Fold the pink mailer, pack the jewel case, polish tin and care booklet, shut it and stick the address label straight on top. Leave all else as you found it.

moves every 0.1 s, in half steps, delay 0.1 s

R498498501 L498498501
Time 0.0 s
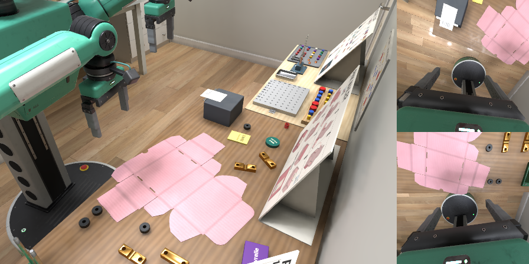C539 R445606394501600499467500406110e391566319 L468587471499600500466500406110e461545563

B497502494
B489507479
B479514463
B474517453
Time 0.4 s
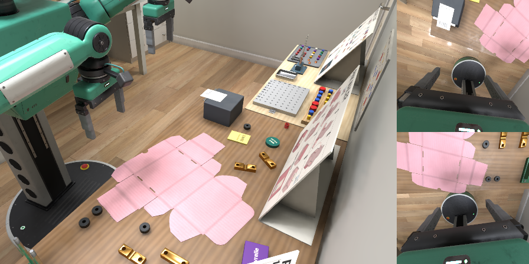C539 R437606392500600500461500408110e378566321 L465587467499600500460500408110e463545560

B474517453
B480513464
B490507481
hold
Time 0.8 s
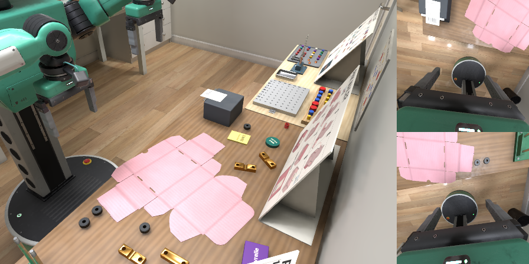C539 R422605391501600499451500413110e357566327 L457587464500600500451500413110e466545555

hold
hold
hold
hold
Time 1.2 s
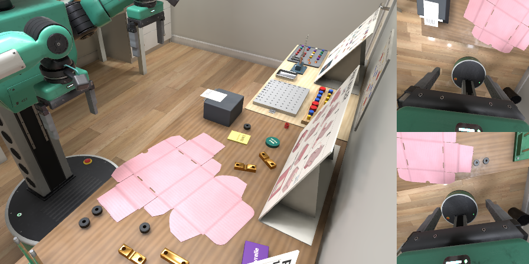C539 R422606391500600500451500413110e357566327 L458587463499600500451500413110e467545554

hold
hold
hold
hold
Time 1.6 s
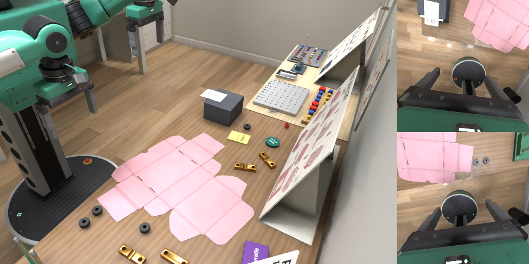C539 R422606391500600499451500413110e357566327 L458587463499600500451500413110e467545555

hold
L497498499
L495500494497498504500
L493502486495496507500
L489504477490492512500
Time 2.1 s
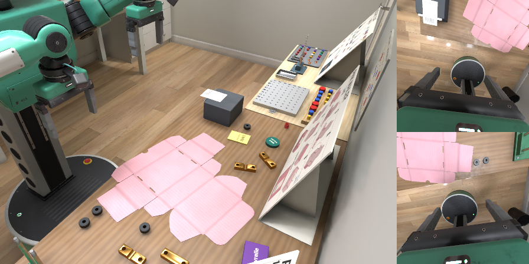C539 R422606391500600499451500413110e357566327 L457587462498600499452498412110e467545554

L485504465487490515500e506506490
L483504457485488519500e505504488
L479504448483484524500e508508485
L479502439479480530500e512514483
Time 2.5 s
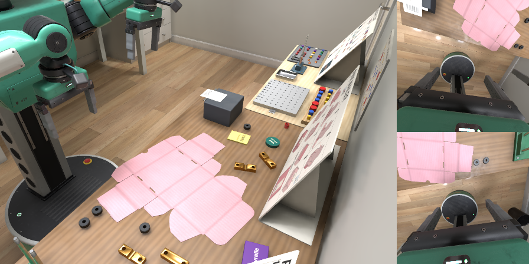C539 R422606391500600499451500413110e357566327 L454588454485598488461483410110e468546552

L480498432477476534500e514518482
L481492425476470537500e513520480
L485486416476466541500e514522478
L493478408474462546500e514524475
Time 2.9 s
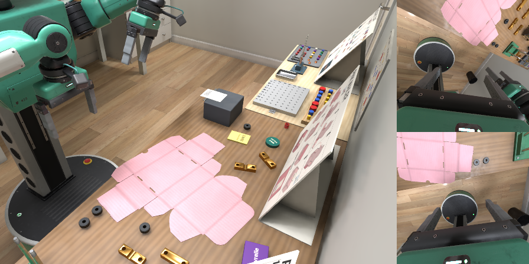C539 R422606391500600499451500413110e357566327 L451588438465588467487461409110e470549549

L502474401474456551500e516526474
L514468397474452555500e515526472
L528462395474450560500e516532470
L541458393474446564500e518538464
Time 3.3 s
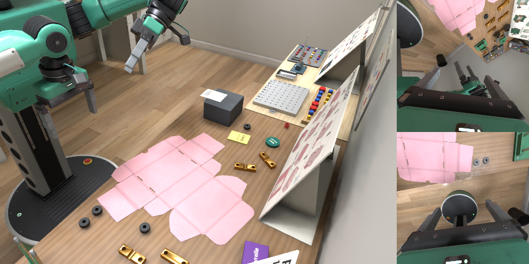C539 R422606391500600499451500413110e357566327 L454580412450557435541450424110e474555541

L549458391474446566500e517540458
L556458388476446570500e517544449
L563464389478444573500e517550440
L573478395480444577500e515554439
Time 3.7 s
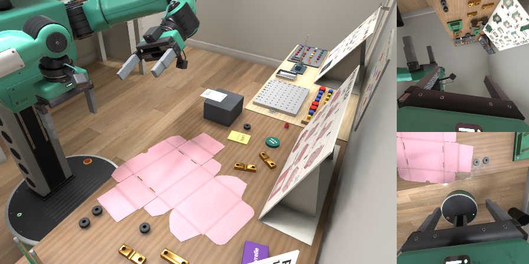C539 R422606391500600499451500413110e357566327 L465573391460525412583470453110e477561534

L586496402483442579500e512562434
L599516411489440581500e508562429
L605534424490438580500
L607546436494436574500e499560425
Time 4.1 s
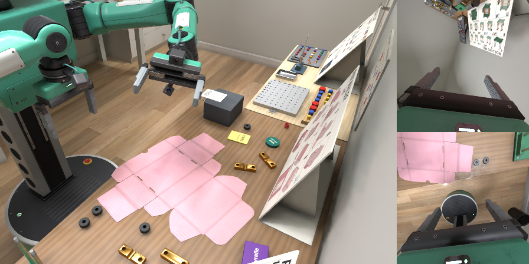C539 R422606391500600499451500413110e357566327 L485574370495501400597524495110e479572520

L604556449498436568500e493554423
L594570460505436564500e488552421
L578584473509438563500e484548423
L557600485515442562500e480540423
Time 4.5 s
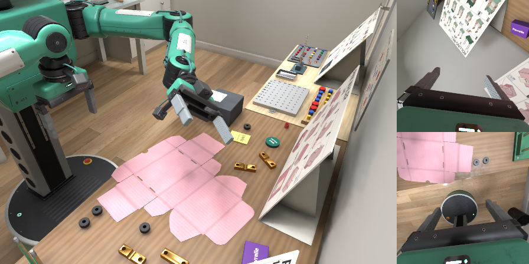C539 R422606391500600499451500413110e357566326 L509591358543514411559570540110e477585500

L536614496521444561500e475542426
L515620508526448561500e473538426
L502620521529450559500e471528432
L502610537534450559500
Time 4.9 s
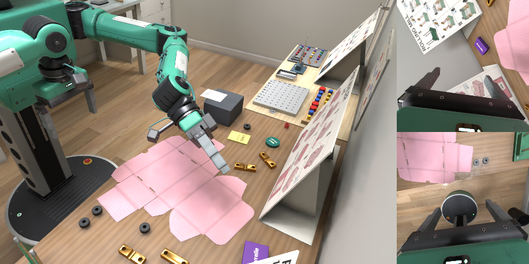C539 R422606391500600499451500413110e357566326 L514617359558553439502575567110e472593486

L512584552534450557500
L519554562531456549500e474486448
L517528563526460543500e477476458
L509512560520464541500e480472463
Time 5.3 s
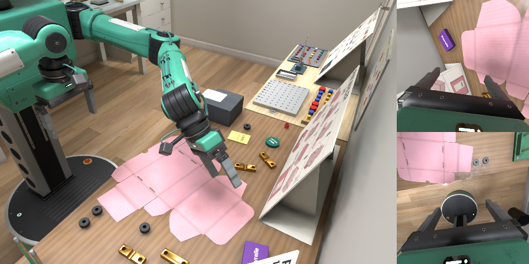C539 R422606391500600499451500413110e357566326 L517630370549582470458552574110e468592478

L500506554517470539500e481478467
Re503502501 L492498546515474535500e480478468
L483496542514476533500e478482469
Re503500501 L480490537511480530500e479482470
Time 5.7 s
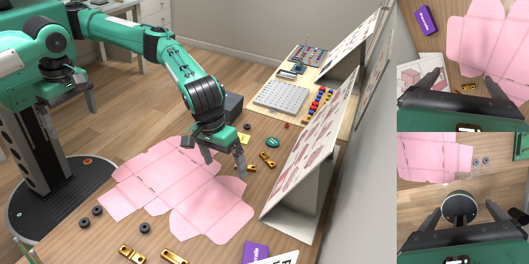C539 R422606391500600499451500413110e357566327 L517632380527596490430527566110e465587472

L479490530509484527500e481488474
L479488526507488523500e483488475
L481488520505490520500
L484488517503492516500
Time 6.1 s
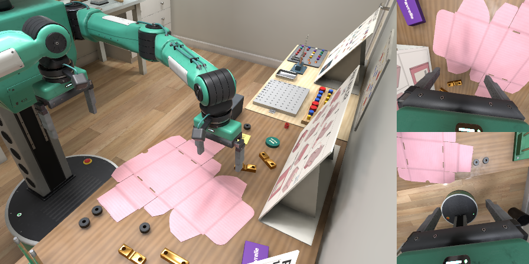C539 R422606391500600499451500413110e357566327 L512629386507600499419506558110e462583468

L486492513502494513500
L492494511502496508500
L495496509
hold
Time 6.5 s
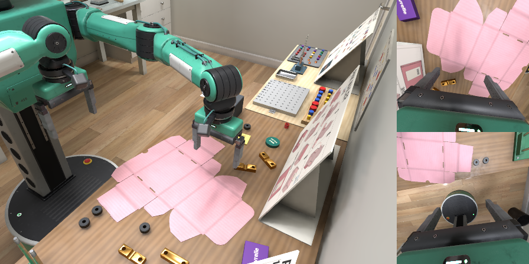C539 R422606391500600499451500413110e357566327 L511629387500600500417500556110e461582466

hold
hold
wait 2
L496498506
L495496507
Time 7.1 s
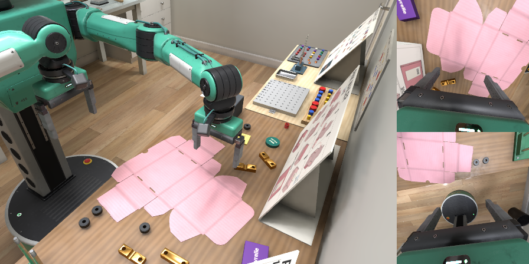C539 R422606391500600500451500413110e357566327 L511628388500600500417500556110e461582466

hold
hold
hold
R502526513521518479487 L495516498500504500478
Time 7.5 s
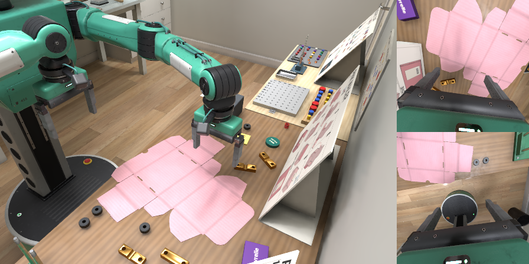C539 R422606391500600499451500413110e357566327 L510628388500600500417500556110e462582468

R503554521541536460473 L493536495500508500460
R501564520549542454500 L490542489500510500460
R503562521550544451485 L492538488500510500460
R503558521551544450500 L493540490500508500475
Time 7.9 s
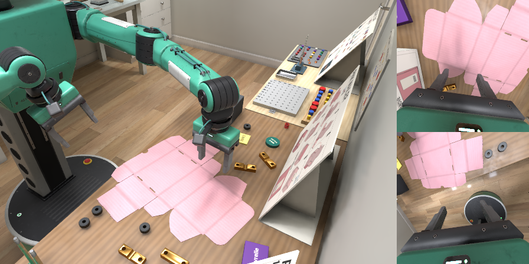C539 R423619395536589527436544437070e336583318 L509637385500600500421500561049e459587464

R503554519550542451487 L494540492500508500473
R503548514545538456500 L495536494500508500500
R502542513539534461500 L493532495499508498500
R500534513532528466487 L494526496499506498478
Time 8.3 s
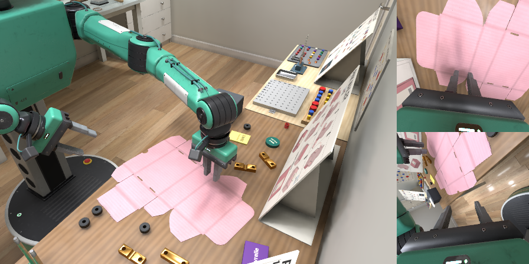C539 R424630397571560537444580477057e314599318 L508645382500600500425500566022e455590459

R500522513521518479500 L496516502498504501500
R500514509512510488500 L495508503
R502510508506506490500 L497504504500502500500
R502510508506506490500 L495504504
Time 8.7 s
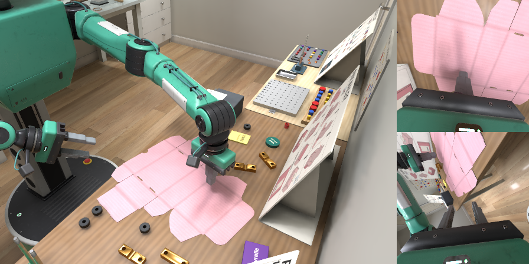C539 R425634399581547536453588491044e309607319 L509648382500600500426500568000e452591456

R501510506506508490500e496524506 L493504504
R504510507506508490500 L495506504499502498500
R504508507506508490500 L496504502
R503510505507508492500 L497504504500502500500
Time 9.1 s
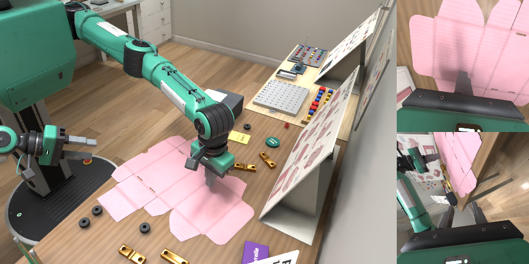C539 R426636400586539533459591499044e308613321 L508650381500600500427500568000e452592456

R501510506505506493500e490546516 L495504503
R503508510505506491500e486572527 L493504504
R503508512506506490500e477594540 L494504505500502500500e484504486
R505510511505508488492e471614559 L495506507e484504486
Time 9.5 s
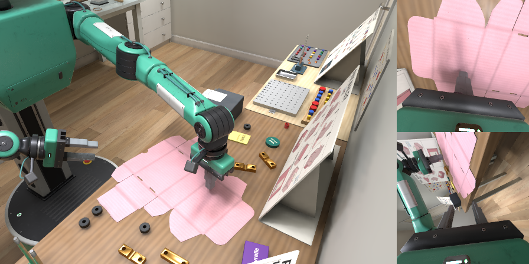C539 R426638401589533531464593504044e306622324 L508651380500600500428500569000e448592452

R509514513503510487500e473638585 L494504505e493504495
R515518517500512487500e476652614 L495504507e504506505
R517520521497512486500e478648638 L497506508e508508507
R517522521497512486500e479632653 L497506508e508508507
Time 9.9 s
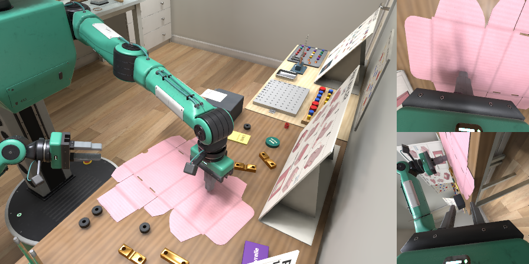C539 R429642404594523525474596508036e300651342 L508653380500600500428500569000e446592451

R517522521497512486500e484612662 L495504507e508506507
R517518521497512486500e488590662 L495504507e508506507
R520520523497512486496e494574670 L496506506
R527526531492514484500e504562694 L496508506
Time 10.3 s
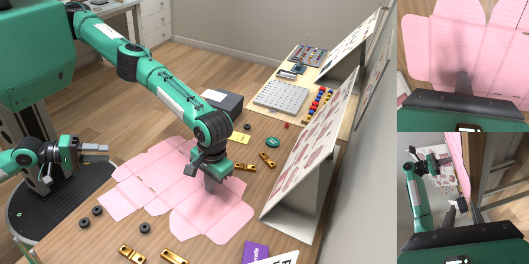C539 R433647407598514517485598508035e296675376 L508655381500600500428500569000e448593452

R535532539488518481500e512544706 L494510505
R539534543486518480500e518522687 L496512506e492508493
R530526534488514486500e516506628 L497510508e489506492
Re509500554 L496512506
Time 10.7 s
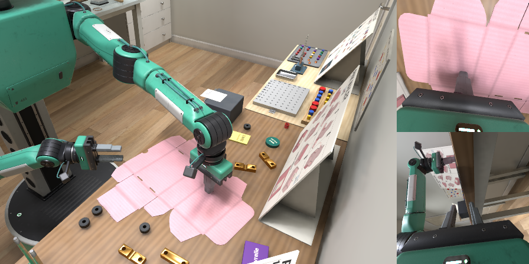C539 R441654416600500503500600501032e298685423 L507656381500600499428501570000e445594450

R502500504 Le500508500
Le493506495
Le489506492
Le489506492
Le489506492
R501498502 Le489506492
Le489506492
Le489506492
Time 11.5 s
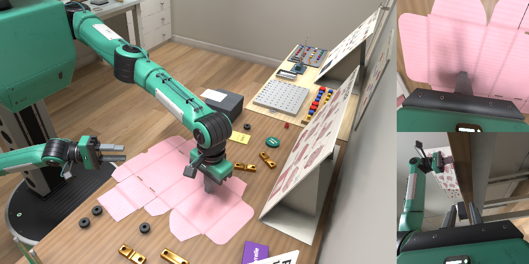C539 R441655416600500503500600500032e298685425 L507656381500600500428500569000e446594451

Le489506492
Le489506492
Le489506492
Le489506492
Le489506492
Le489506492
hold
R503498501 L492510506e536512536
R505500502500500500497e510500511 L481510516e578522582
R508500503e511500517 L472510525e577522589
R508500503e512500514 L469510527
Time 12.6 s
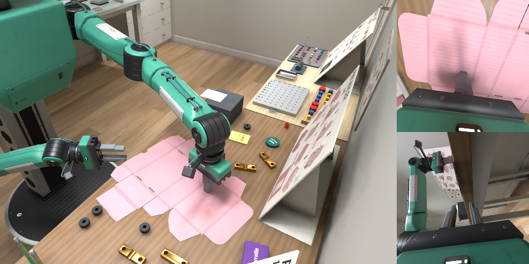C539 R442655416600500503500600500029e299685427 L506656382501600500428501569000e459596464

R507500501e512500514 L468510525
R507500501e512500514 L468510525
R505500502e511502513 L469508524
R505500502498500501471e511502513 L470508521
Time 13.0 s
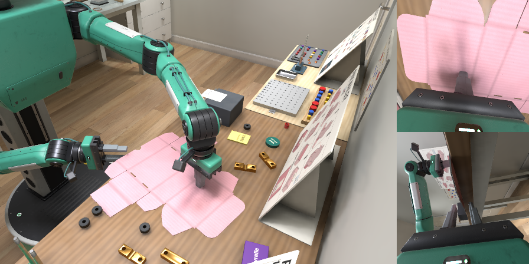C539 R444655416600500503500600500029e301685430 L500656387501600500428501569000e466598474

R504500500e509500509 L480508514
Re505500502
L494508505
L495504504
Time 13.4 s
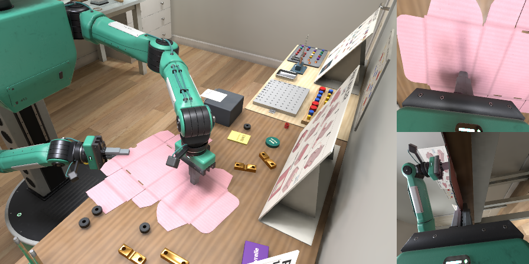C539 R445655416600500503500600500002e302685431 L497656389500600500428501569000e467598477

L499468507498504501500
R500500500500502500500 L506426513495508503510
L524410531484522503500
R498500501500500500500 L542424549474540506511
